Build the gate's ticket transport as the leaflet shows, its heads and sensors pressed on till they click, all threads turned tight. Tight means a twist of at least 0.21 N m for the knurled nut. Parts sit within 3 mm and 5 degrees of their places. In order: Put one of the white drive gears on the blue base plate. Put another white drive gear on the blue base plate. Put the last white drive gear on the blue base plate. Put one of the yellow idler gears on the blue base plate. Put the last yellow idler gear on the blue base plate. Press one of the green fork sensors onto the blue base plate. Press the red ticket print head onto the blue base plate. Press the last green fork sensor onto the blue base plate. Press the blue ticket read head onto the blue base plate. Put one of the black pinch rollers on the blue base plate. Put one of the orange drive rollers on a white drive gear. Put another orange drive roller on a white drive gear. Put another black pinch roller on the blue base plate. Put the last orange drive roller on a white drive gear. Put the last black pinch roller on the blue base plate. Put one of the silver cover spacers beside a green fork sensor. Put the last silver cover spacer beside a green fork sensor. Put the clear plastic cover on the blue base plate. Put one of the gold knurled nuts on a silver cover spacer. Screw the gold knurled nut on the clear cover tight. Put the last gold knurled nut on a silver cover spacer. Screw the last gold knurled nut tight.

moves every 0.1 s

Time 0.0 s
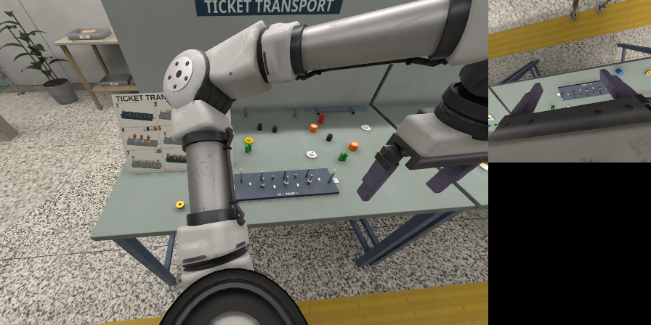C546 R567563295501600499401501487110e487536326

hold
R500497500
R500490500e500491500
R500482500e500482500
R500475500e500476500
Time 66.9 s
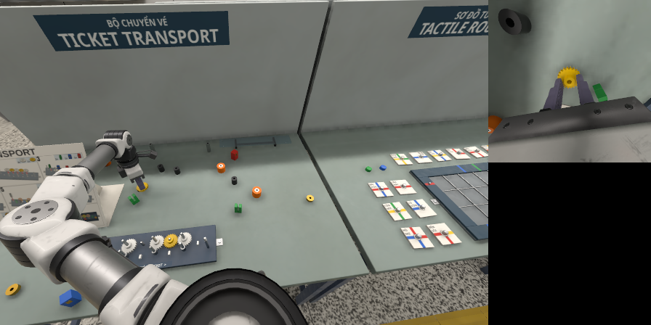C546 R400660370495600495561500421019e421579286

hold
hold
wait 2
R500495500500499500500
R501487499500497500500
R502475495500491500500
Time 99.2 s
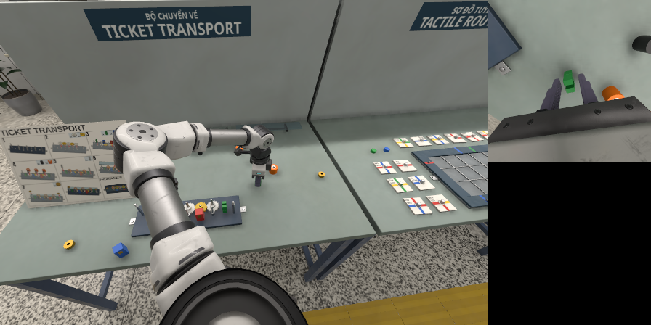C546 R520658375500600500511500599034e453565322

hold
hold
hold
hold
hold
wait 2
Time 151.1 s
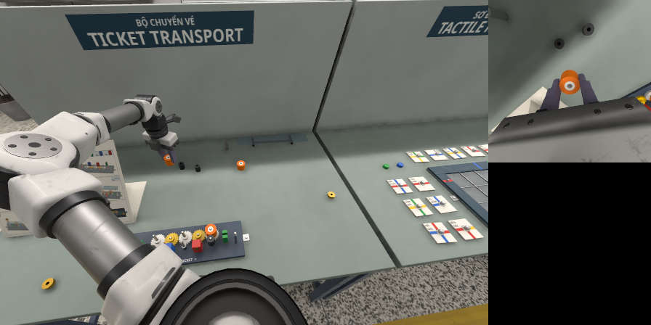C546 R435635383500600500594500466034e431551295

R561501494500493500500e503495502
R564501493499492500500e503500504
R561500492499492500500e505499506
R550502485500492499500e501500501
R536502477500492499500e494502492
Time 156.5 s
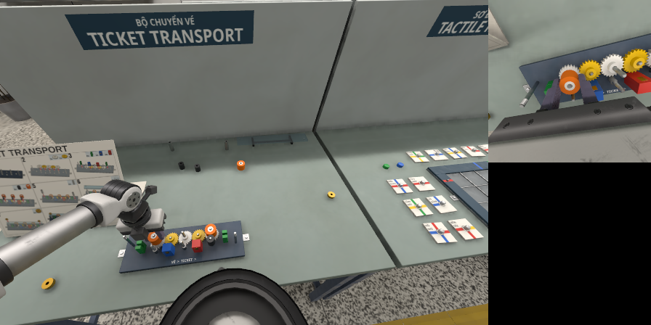C546 R434652314500600500599500513034e417557232

hold
hold
hold
hold
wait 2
R501494500
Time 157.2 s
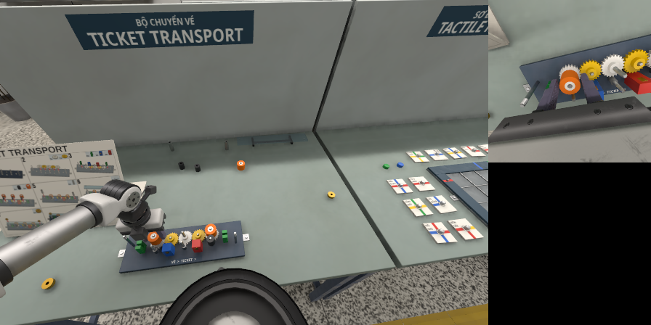C546 R434652314500600500599500513043e417557232

R501487501
R500480507
R500477517
R500479534
R500484549500501500495
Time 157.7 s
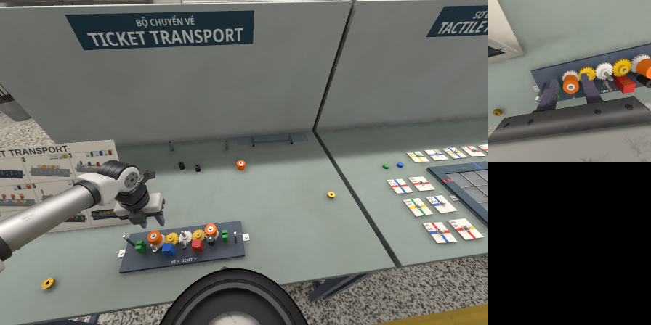C546 R434642324500600500599500513043e417553237

R500491560
R500496564500500500500
R500499565
R500499565
R500500565
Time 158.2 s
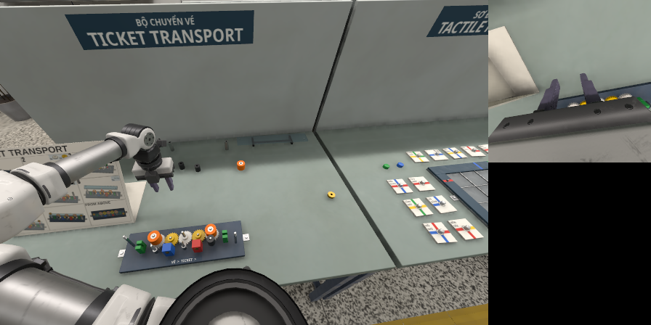C546 R435640356500600499599500513038e417557266

R500500565
R500501566
R500502565
R500506561
R499510554
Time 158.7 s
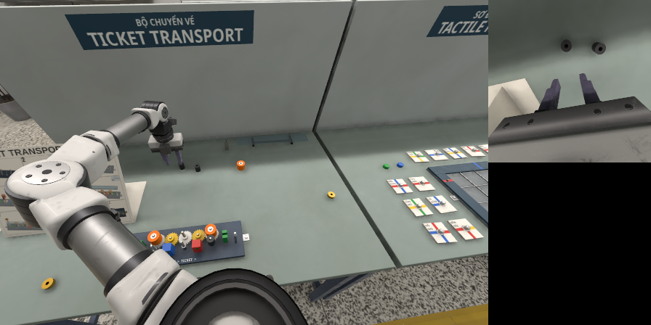C546 R435642388500600499599500513038e428566296

R499515541
R499519527
R498518514
R498513506502500500500
R499507501
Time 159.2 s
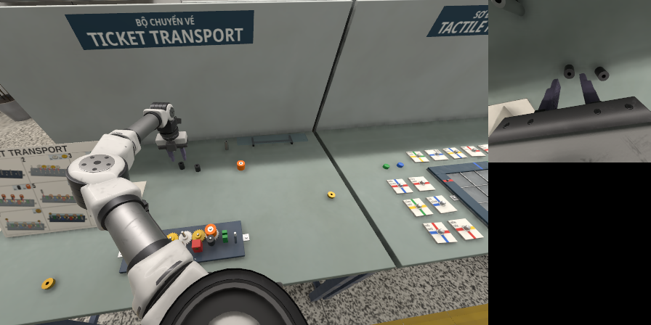C546 R435650398500600500599500513038e436574308

hold
hold
hold
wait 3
R500505501
R500511502
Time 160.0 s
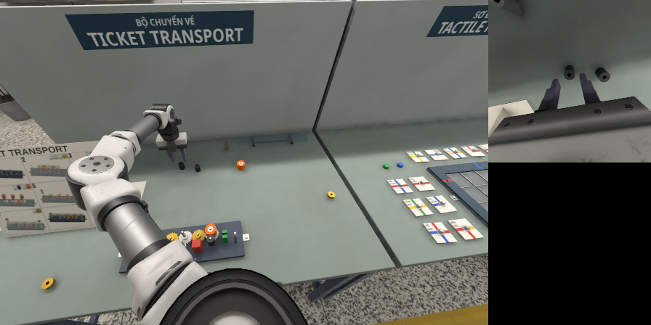C546 R435651398500600500599500513038e436574308

R500519502
R500522502
R500519501
R501512501
R500506500
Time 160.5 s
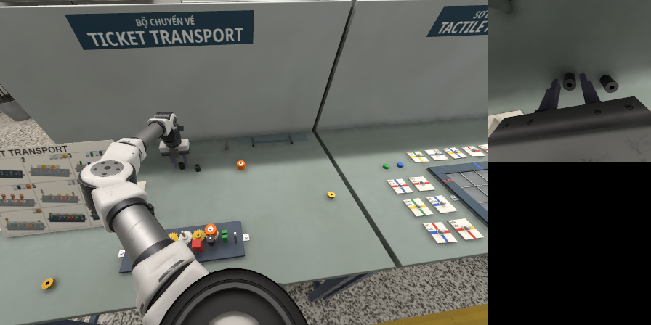C546 R435660399500600500599500513038e437579310

hold
hold
R500500500500500500462
hold
hold
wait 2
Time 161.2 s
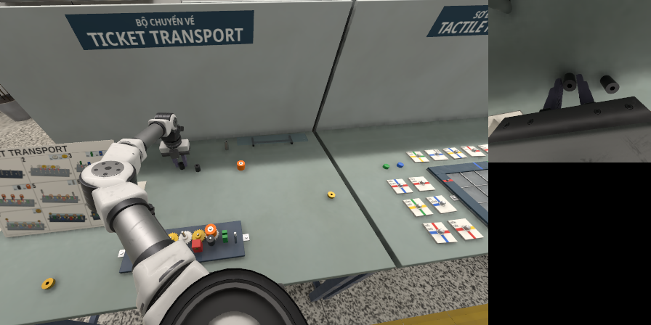C546 R435660399500600500599500513023e437580310

hold
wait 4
R500494499
R500487498
R501475494
R504467488499500500500
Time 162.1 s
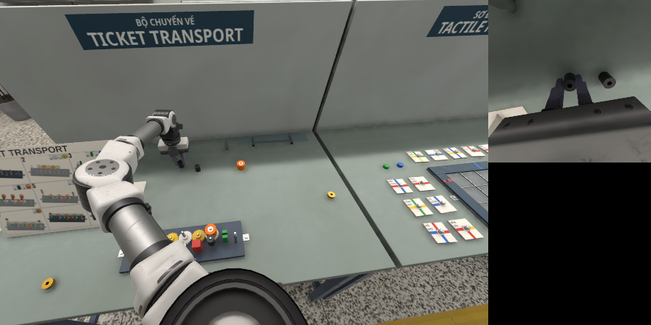C546 R435655398500600500599500513022e436576308

R507462474
R510466460
R512476448
R514486442
R515495438
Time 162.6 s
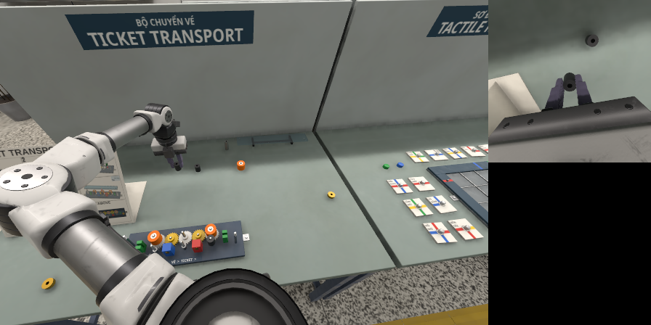C546 R440640378500600501599500513022e424562289

R516499438
R516500437
R516500438e489487452
R516500438e492488452
R516500438e495489452
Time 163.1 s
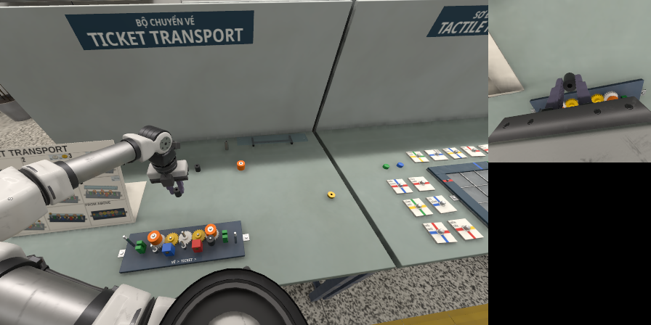C546 R448640346500600501599500513022e417554264

R515500438499500500500e498489452
R516500440e499493451
R515501445e498508452
R512502451e499512455
R510504461
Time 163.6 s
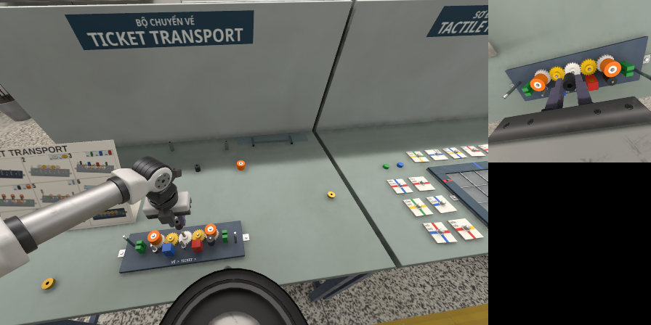C546 R455640318500600500599500513022e417553239

R507506471
R505507483
R502507492
R500505498
hold
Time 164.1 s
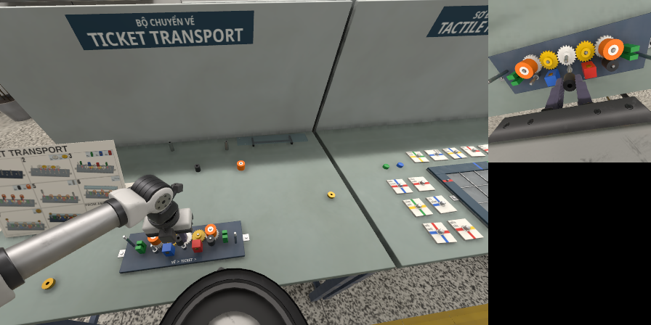C546 R457643309500600500599500513022e417554232

hold
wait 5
R501501501
R501503502
R500504502
R500505500
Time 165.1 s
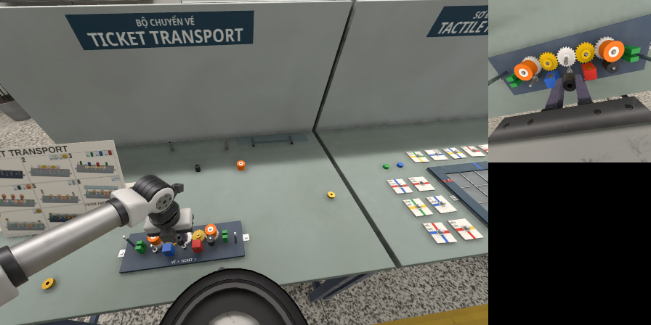C546 R457644310500600500599500513022e417555233

R500505500
R500506500
R500506500
R500505500
R500505500
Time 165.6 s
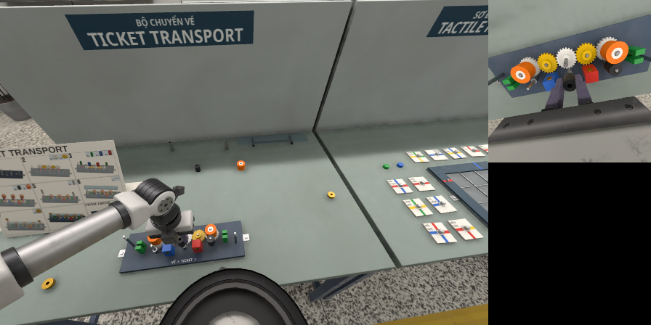C546 R457647310500600500599500513022e416556234

R500505500
R500506500
R500505500
R500505500
R500505500
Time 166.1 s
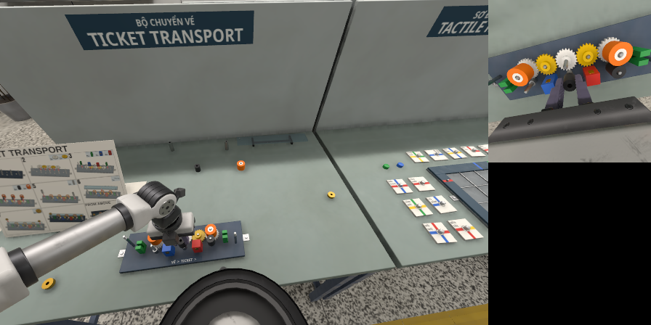C546 R457649310500600500599500513022e416558235

R500506500
R500506500
R500506500
R500504500
hold
